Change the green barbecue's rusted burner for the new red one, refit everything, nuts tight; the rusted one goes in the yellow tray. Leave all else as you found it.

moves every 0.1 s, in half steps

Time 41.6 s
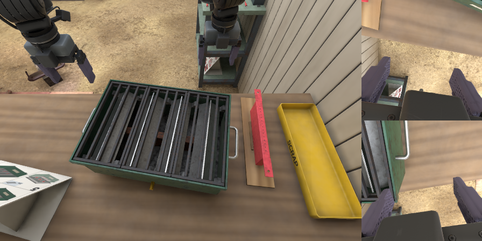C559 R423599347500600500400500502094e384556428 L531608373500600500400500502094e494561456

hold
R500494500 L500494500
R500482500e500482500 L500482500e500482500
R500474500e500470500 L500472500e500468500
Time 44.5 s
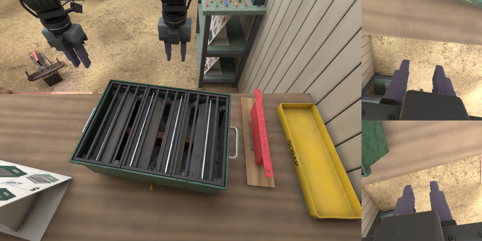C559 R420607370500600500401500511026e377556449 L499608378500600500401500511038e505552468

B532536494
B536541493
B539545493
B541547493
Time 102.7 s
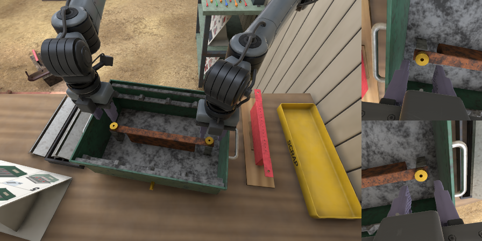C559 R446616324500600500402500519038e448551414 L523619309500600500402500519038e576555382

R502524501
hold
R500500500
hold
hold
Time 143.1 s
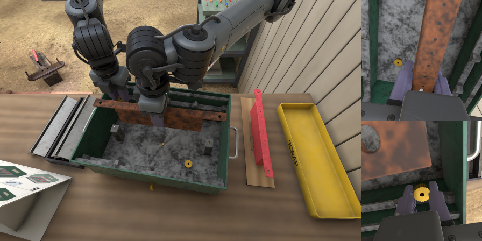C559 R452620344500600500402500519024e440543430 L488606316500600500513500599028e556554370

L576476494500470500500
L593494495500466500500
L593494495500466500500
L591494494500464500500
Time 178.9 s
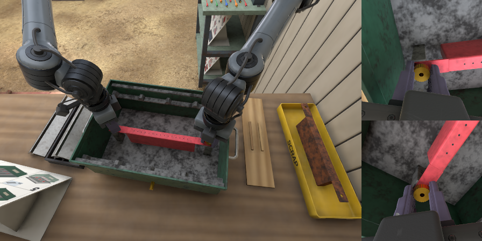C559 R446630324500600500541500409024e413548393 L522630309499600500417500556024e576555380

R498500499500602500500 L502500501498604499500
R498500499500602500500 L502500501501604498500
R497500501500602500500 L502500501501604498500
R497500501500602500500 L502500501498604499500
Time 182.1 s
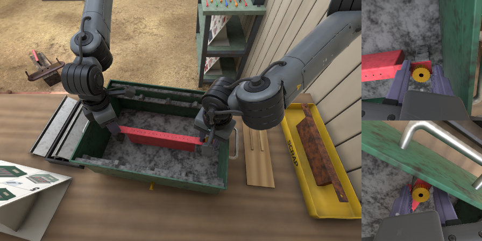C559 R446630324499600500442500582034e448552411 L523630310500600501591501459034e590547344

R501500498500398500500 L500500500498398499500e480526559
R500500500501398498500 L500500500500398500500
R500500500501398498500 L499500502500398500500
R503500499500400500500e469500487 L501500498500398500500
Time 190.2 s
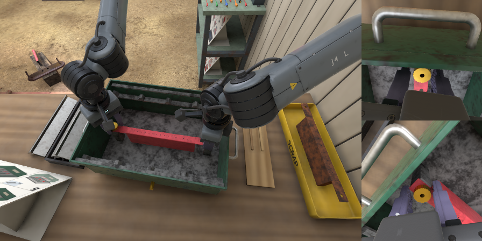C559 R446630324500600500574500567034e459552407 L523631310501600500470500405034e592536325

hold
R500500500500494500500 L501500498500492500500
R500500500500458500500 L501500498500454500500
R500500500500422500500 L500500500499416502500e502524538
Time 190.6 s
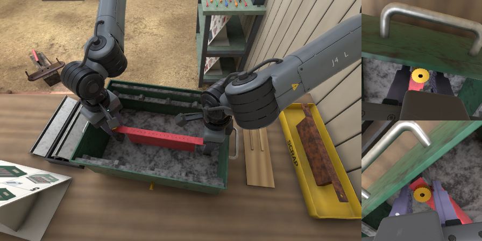C559 R446630324500600500558500582034e458552407 L523631309501600500494500400034e592537326

R499502502500408500500 L498500504499400502500
R500500500500404500500 L499500502500396500500
R501500498500404500500 L499500497500396500500
R498500499500406500500 L500500500500396500500e491528548
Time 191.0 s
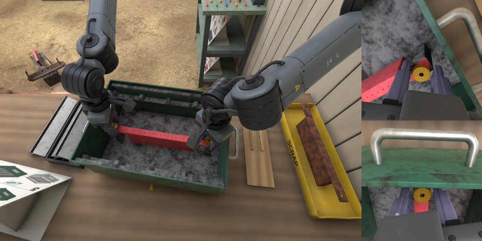C559 R446631324499600500496500600034e451552410 L522631309500600500560500420034e591543336

R499500502501406498500 L502502501500396500500
R500500500501406498500 L499502502500396500500
R501500498498406499500 L501500498500396500500e484524556
R500500500500404500500 L500500500500398500500
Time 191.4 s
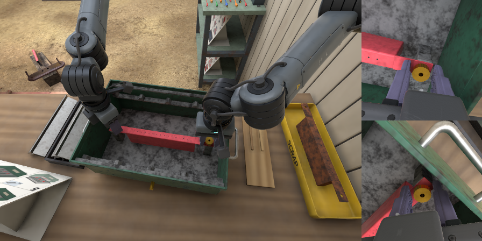C559 R446631324500600500424500565034e447552411 L523631309499600501600501498034e589549347

R499500502500404500500 L499500502498398499500
R501496498501412498500 L498498499498396499500
R500480500501448498500 L500500500500396500500
R500460500500484500500 L500502500500396500500
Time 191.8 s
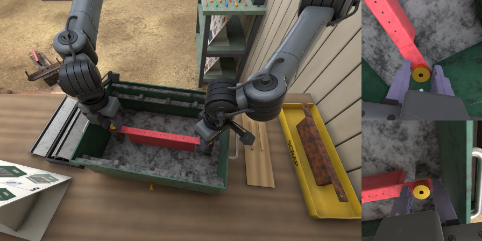C559 R446627324500600500402500519034e444552411 L523631310499600500571500571034e584553360

R502436501500498500500 L500500500500398500500
R498416499 L500498500500398500500
R487412501 L501500498499398497500
R470420505502502501496 L500500500499398497500
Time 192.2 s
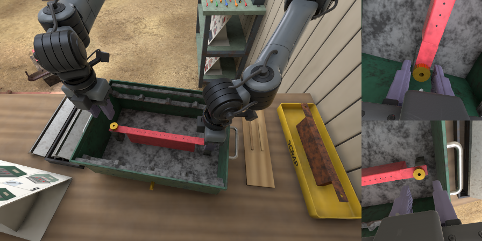C559 R444609324500600499402500518034e453551413 L523631309500600500499500600034e580555371

R439450507e559500483 L500500500500398500500
R413482512 L500500500500396500500
R401498514500500500500 L498500499498396499500
R400500513e510504471 L498500499498398499500
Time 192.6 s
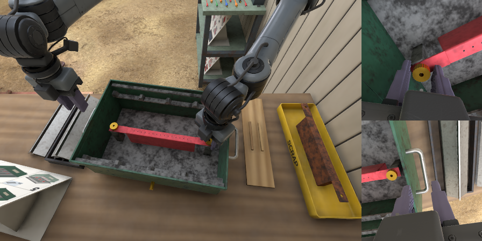C559 R425605327501600500402501518030e465551407 L523631310500600500427500568034e577555378

R399500515e488508476 L501498498498398499500
R401506514e482510471 L500496500500404500500
R418528510 L499482502500442500500
R437552506 L500462500498482499500
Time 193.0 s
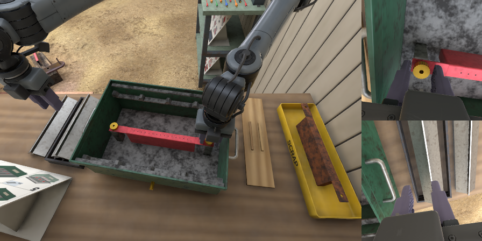C559 R406609330501600500402501518030e463553400 L522628310500600500402500519034e575555381

R464572504 L503438499
R487580501 L504422500
R497566501 L518418499
R499544502 L536426497
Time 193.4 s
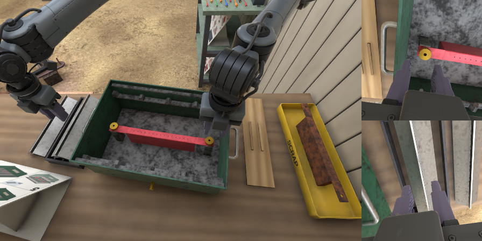C559 R403624330500600500402500518030e458554400 L525611309500600499402500518034e577555384

R502524501 L562454495
L586484496
L597498496
L597500495
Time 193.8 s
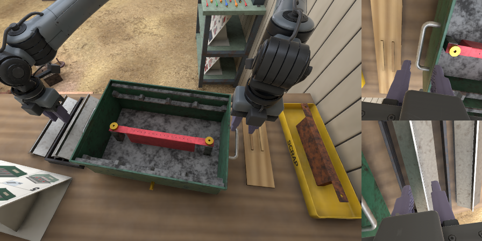C559 R403626330500600500402500519030e457554401 L544607308500600500402500519034e577553392

L591500494
L582500495
L562500495
L542502498
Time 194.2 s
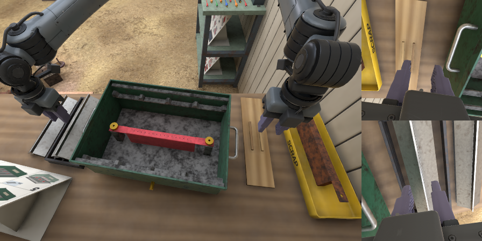C559 R403626330500600500402500519030e457554401 L560607307500600499402500519034e572552397

L522502500
L506500500
hold
hold
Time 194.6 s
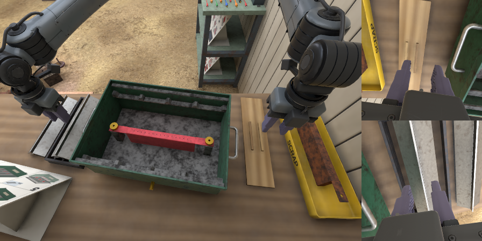C559 R403626330500600500402500519030e457554401 L562607307500600499402500519034e572552398

hold
hold
L499500497
hold
hold
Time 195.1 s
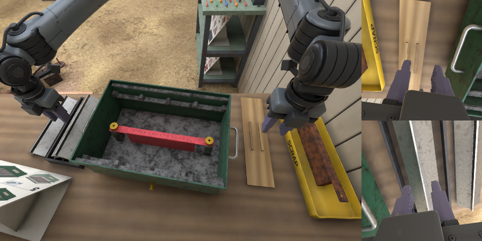C559 R403626330500600500402500519030e457554401 L562607307500600499402500519034e572552397

hold
R502520512
R504540521
R505548524
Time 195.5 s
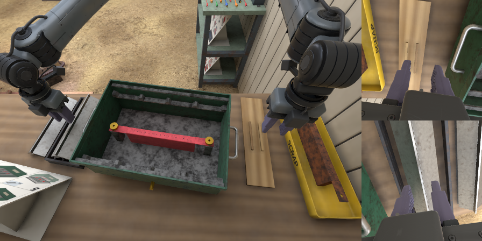C559 R404632333500600500402500518030e457554402 L562607307500600500402500519034e572552397

R502548520
R501546513
R502538505500500500470
R501520498
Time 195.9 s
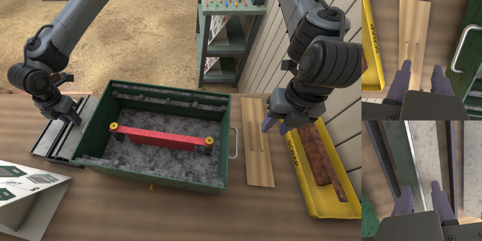C559 R404641335500600500402500518030e454554403 L562607307500600499402500519034e572552397

R499508497
R500502500
hold
hold
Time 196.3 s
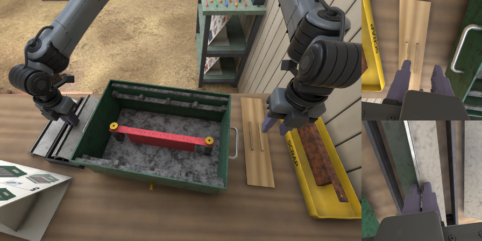C559 R404641335500600500402500518004e454554403 L562607307500600499402500519034e572552397

hold
hold
R499478502
R500450500
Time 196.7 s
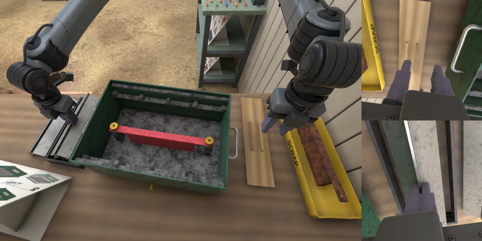C559 R404638336500600500402500518004e455554403 L562607307500600499402500519034e572552397

R499422497
R500402496
R499392493
R505392487
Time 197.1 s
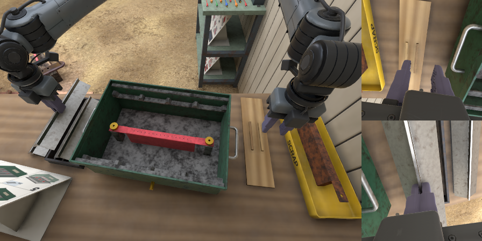C559 R404617334500600500402500518004e462553403 L562607307500600499402500519034e572552397

R532410481e512496507
R562434476e499494530
R588464476e489492539
R600488472500500500500e480492539
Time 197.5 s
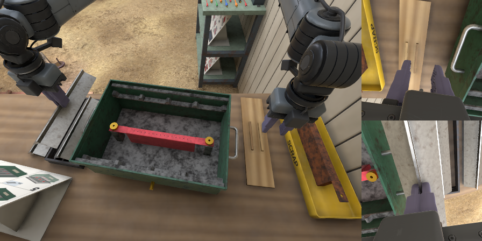C559 R420605329500600500402500519004e462551408 L562607307500600500402500519034e572552397

R606498472
R606498474
R603502475
R594506476
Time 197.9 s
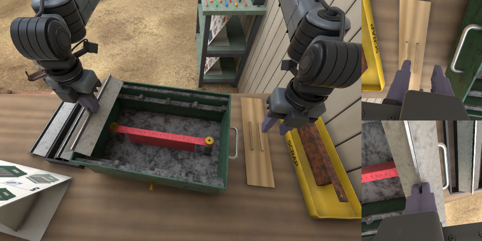C559 R440605325499600500402499519004e453551414 L562607307500600500402500519034e572552397

R563518483
R530528491
R510522496
hold
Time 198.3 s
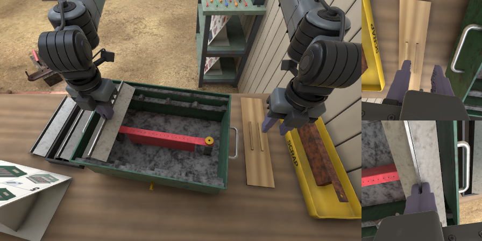C559 R449610322500600500402500519004e448551413 L562607307500600499402500519034e572552397

hold
hold
R499506502495500502500
R499512502488500502500
R500510506
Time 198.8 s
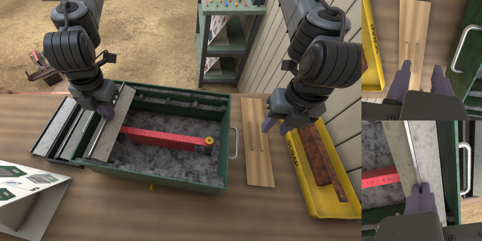C559 R449612322499600496402500519004e446551415 L562607307500600499402500519034e572552397

R503506508
R502512505504500500500
R499520502507500499500
R499524497507500499500
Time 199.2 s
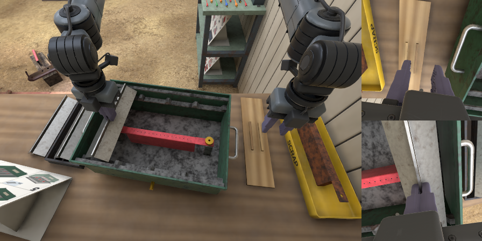C559 R449615323500600498402500519004e447551415 L562607307500600499402500519034e572552397

R499526497504500500500
R499524497
R498522499500500500526
R498514499
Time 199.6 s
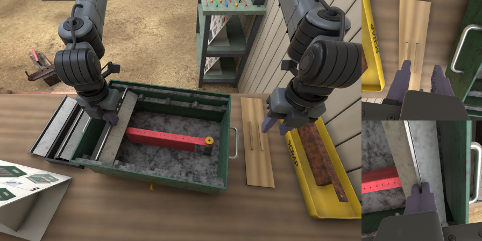C559 R449620323500600500402500519004e446551412 L562607307500600499402500519034e572552397

R500506500
hold
hold
hold
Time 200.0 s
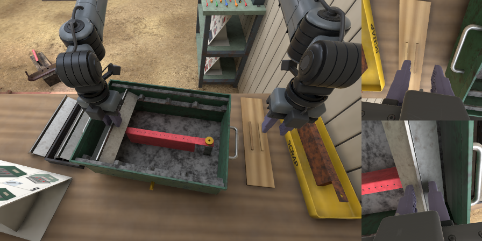C559 R449622323500600500402500519029e446551412 L562607307500600499402500519034e572552397

hold
hold
R500476500
R498450499
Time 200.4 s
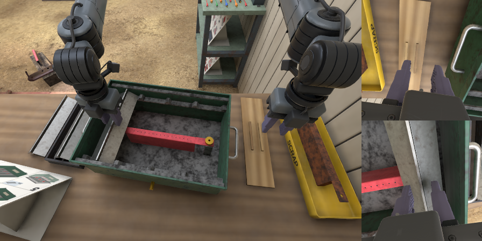C559 R449618323500600499402500519030e447551413 L562607307500600499402500519034e572552397

R487430501
R470422505
R438448509
R406482513
